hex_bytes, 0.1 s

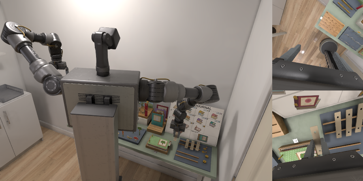R 342 918 1049, 0 100 1, 91 0 -41, 21. L -557 505 1192, 0 100 0, 100 0 -8, 110. Base. Camera 1797, 1 45 89, 100 -3 0

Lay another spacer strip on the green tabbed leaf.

7636BE807800800800DCA800800800800800800000800800800
